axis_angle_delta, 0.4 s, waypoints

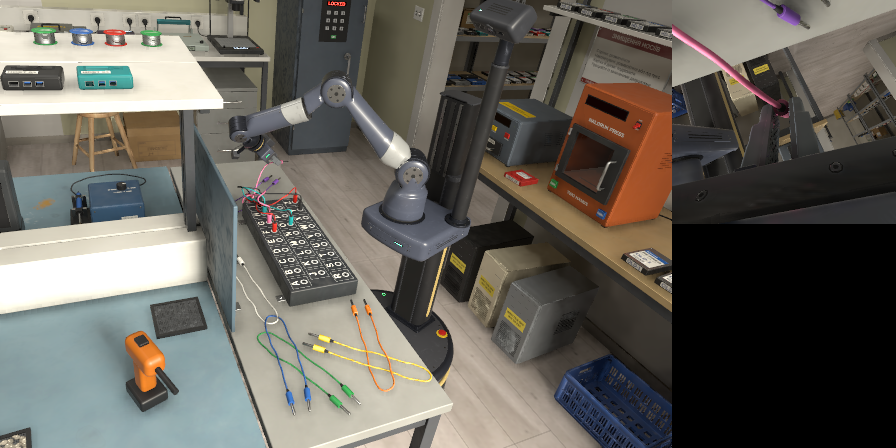R 294 -415 125, -74 -1 -68, -16 -97 19, 12. Base. Camera 1418 873 924, -65 -56 -52, -70 70 12

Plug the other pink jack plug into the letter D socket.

position: 5.6 5.5 9.3; rotation: -0.86 -0.49 -0.16 28.5; gripper: 0.0
